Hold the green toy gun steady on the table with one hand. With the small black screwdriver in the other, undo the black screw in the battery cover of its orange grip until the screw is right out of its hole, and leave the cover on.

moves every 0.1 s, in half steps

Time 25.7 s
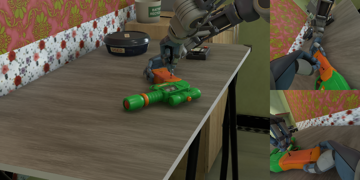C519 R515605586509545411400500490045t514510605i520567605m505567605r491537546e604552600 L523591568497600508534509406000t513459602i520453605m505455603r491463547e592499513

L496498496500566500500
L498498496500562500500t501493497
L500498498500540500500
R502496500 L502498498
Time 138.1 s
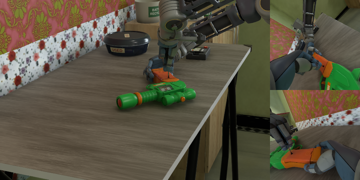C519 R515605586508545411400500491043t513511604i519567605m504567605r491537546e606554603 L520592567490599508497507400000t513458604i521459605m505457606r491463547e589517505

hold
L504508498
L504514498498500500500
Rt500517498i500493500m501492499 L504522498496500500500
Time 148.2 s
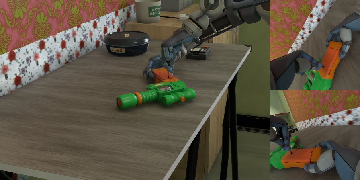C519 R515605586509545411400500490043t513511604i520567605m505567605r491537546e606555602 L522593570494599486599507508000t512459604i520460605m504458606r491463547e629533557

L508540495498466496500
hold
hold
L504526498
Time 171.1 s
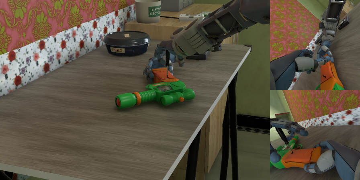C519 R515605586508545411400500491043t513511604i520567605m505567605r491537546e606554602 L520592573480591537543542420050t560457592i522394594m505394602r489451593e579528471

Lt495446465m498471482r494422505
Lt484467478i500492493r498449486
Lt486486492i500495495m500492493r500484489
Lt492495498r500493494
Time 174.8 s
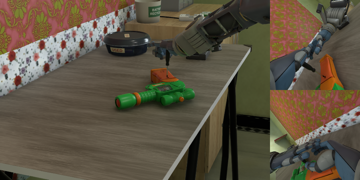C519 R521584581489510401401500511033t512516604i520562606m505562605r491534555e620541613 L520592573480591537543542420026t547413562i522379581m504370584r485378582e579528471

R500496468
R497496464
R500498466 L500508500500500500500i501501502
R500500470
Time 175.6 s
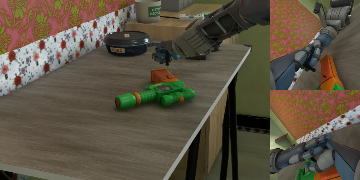C519 R520585570489510401401500511033t512516604i520562605m505562606r491534555e619540612 L520592573480590537544543421026t547413562i521379581m504370584r485378582e579529470

hold
R502498498
Li503502502
Ri499500500
R500496498t500505500i499495500m500494500 Li503502503
R500498496
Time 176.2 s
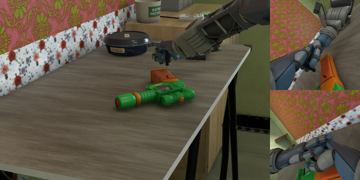C519 R520585570489510401401500512032t512517605i520562605m505561606r491534555e619540612 L520592573480590537544543421026t547413562i522379581m504370584r485378582e579529470

R500498494t500505500i500495500
Rt500504500i500495500m500494500
Rt500504500i500495500m501494500 Li502504504
Rt500504500i500495500
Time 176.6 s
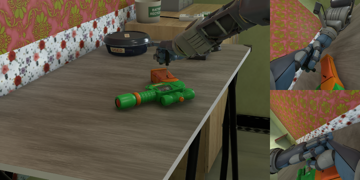C519 R519585570489510401401500512017t513523605i520554605m505552606r491534555e619540612 L520592573480590538544543421025t547413562i523380582m504370584r485378582e579529470

Rt500504500i500495500m500494500
Rt500505500i500495500m500494500 Li502502501
Rt500505500i500495500m500496500
Rt500505500i500494500m500500499 Li502501501
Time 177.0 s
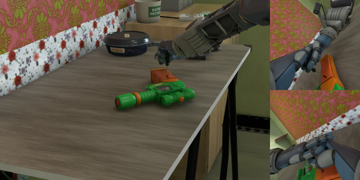C519 R519585570488510401401500512009t513528605i520549606m506549607r491534555e619540612 L520592573480590538544543421025t546413562i522380581m504370584r485378582e579529470

Rt500505500i500497500
Rt500505499i499497499m499494498
Rt501509497i499495498m499491497r500500498
Rt502514495i498492497m499489496
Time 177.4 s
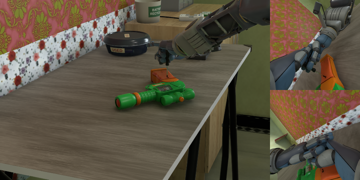C519 R519585570488510401401500512006t513529605i520548606m505548606r491534554e619540612 L520592573480590537544543421025t546412562i523379581m504370584r485378582e579529470

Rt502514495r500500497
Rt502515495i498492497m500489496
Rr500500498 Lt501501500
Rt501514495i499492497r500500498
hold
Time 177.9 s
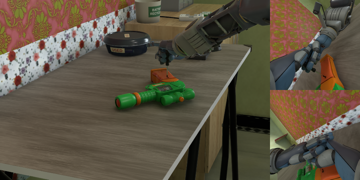C519 R519585570488510401401500512005t513530605i520547606m506547607r491534551e619540612 L520592573480590537544543421026t546413562i523380581m504370584r485378582e579529470

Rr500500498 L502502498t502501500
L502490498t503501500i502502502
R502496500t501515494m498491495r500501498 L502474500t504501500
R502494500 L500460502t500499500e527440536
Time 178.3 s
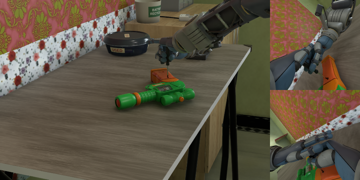C519 R519585570489510401401500511005t513529605i520546605m505547606r491534549e619540612 L520588573480591537544542421026t549414562i524381583m504370584r485378582e580525472

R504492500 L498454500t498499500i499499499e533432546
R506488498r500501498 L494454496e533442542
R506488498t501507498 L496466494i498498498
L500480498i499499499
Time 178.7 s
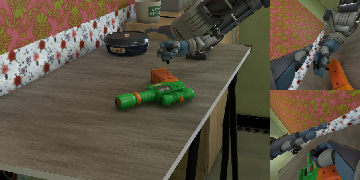C519 R520583569489510401401500511000t513537602i519543604m504541603r491536547e620538612 L519580572480591537544542421025t547413562i523380582m504370584r485378582e587513480

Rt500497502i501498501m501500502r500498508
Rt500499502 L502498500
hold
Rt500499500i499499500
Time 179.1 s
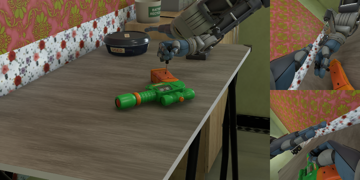C519 R520583569489510401401500511000t513534604i521543606m505542605r491533555e620538612 L519580572480591537543542421025t546413562i523380581m504370584r485378582e587512480

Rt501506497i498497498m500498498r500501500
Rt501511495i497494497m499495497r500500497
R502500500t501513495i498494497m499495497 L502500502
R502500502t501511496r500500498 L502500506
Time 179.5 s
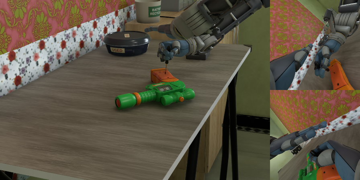C519 R520583570489510401401500511000t513537603i519543605m505541604r491534553e620538612 L519580573480591537543542421025t546413562i523380581m504370584r485378582e587512481

R502502504r500500498 L501500508
R502504506t501509496i499493497r500500498 L501502510
R501506508r500500498 L501504514
R501504508r500500498 L501504516
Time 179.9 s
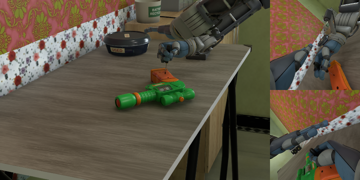C519 R520584571489510401401500511000t513538603i521542605m504541604r491534551e620539612 L519581576480591537544542421025t546413562i523380581m504370584r485378582e586513482

R500504506i498494498r500501498 L501502514
R502504506r500501498 L501502512
R502502504r500501498 L501502510
R500502504 L501500508
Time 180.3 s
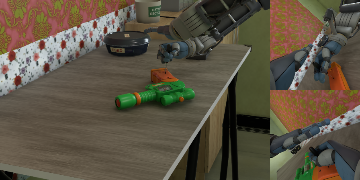C519 R520585572489510401401500511000t513537603i520542605m504541604r491535548e620540612 L518582578480591537544542421025t546413562i523380581m504370584r485378582e586515484

Rr500501499 L502500504
Rr500501499
R502498500r500501499
L502498500
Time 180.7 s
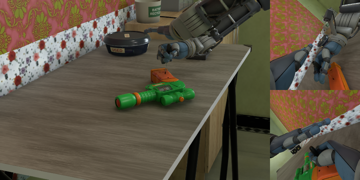C519 R520586573489510401401500511000t513537603i520542605m504541604r491536547e619540612 L518582579480591537543542421025t546413562i523380581m504370584r485378582e585515485

hold
hold
hold
Rt500502499i499498499m501499499r500501499 L504516506
Rt500499500i499499499m501500500r500500501 L509534511
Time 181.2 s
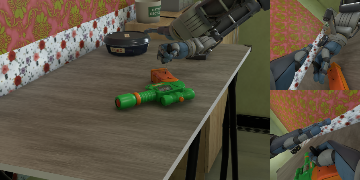C519 R520586573489510401401500511000t513537603i520542605m505541604r491536547e620540612 L519584579480591537543542421025t546413562i523380581m504370584r485378582e584517484

Rr500499502 L507536508
Rt500501500i499499500r500499503 L504528502
L502520500
Rr500499502 L502514500
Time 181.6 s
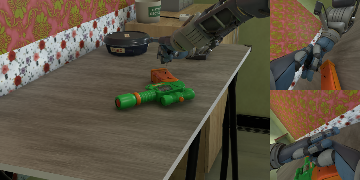C519 R520586573489510401401500511000t513535603i520543605m505541605r491535549e620540612 L519591581480591537544542421025t546413562i523380581m504370584r485378582e579527479

L502512500
L502512498
L500512498
hold
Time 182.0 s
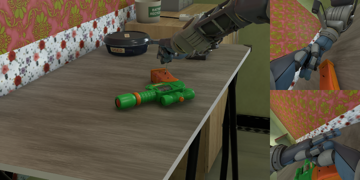C519 R520586573489510401401500511000t513535604i520543605m506541605r491534550e620540612 L519592581480590538543543421025t546413562i523380581m504370584r485378582e578530478

Ri500498499
hold
hold
R502500500t500499500i500502500m500502500r500500502
R502502500t500496500i500505500m500506500r500500504
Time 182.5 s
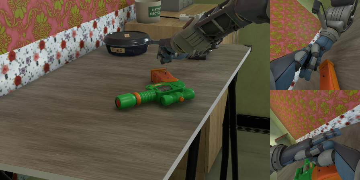C519 R520586573489510401401500511000t513535604i520543605m505542605r491534551e619541612 L520592581480590537543543421025t546413562i523380581m504370584r485378582e578530478

R500502500t499484501i500517501m500516501r500499505
Rt499493501i500507500m500508501 L498510498
R498500500t500485501i500516500m500516501 L496510498
R498498500t500488500i500512500m500513500 L494510496
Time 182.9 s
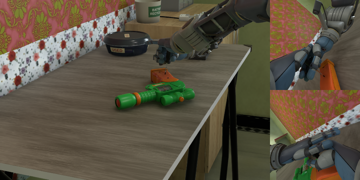C519 R519587573489510401401500511022t512522605i520557606m506557606r491533555e619541612 L519592581479590537543543421025t546413562i523380581m504370584r485378582e578529478

R496498500 L492510497
R496496500 L490510499
R498498504 L492508501
R501496510t500497500i500503500m500502500 L496504498
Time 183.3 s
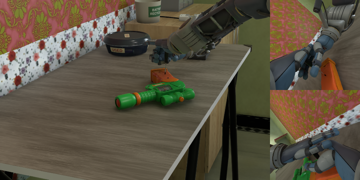C519 R518587574489510401401500511039t512514604i520565606m506566605r491533556e618542612 L517592581480591537543543421025t546413562i523380581m504370584r485378582e579527482

R501496520 L498506498
R504494532t500495500i500504500m500504500
R507496540t500494500i500505500m500505500
R507496546m500505500
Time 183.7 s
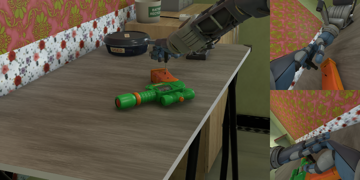C519 R519586581489510401401500511049t512508605i520570606m506570605r491533556e619542613 L517592581480590537543543421025t546413562i523380581m504370584r485378582e579526482

R503500542t500486500i500514500m500514500
R498506534504498500500
R494512530512492499500
R490514529518490501500
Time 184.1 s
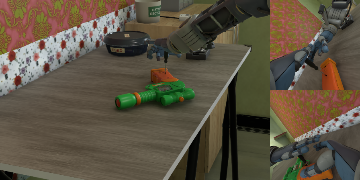C519 R518588589493516402400500507074t512496605i520583606m506582606r491533556e617546612 L517592581480590537543543421025t546413562i523380581m504370584r485378582e579526482

R488518523520488501500
R489522517520488501500
R488524507520488501500
R490526499522490500500
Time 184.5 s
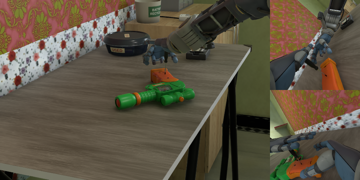C519 R516594592501531405400499498075t512495605i520583606m506583605r491533556e610553607 L517592581480590537543543421025t546413562i523380581m504370584r485378582e579526482

R493528490522490500500
R495526486520490501500
R497524482516490499500
R501520480510494499500
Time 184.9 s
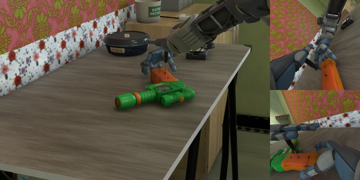C519 R515601590508544411400500491075t512495605i520583606m506583605r491533556e606556603 L517592581480590537543543421025t546413562i523380581m504370584r485378582e579526482

R503518482506498500500
R503514484
R501510486
R501506490
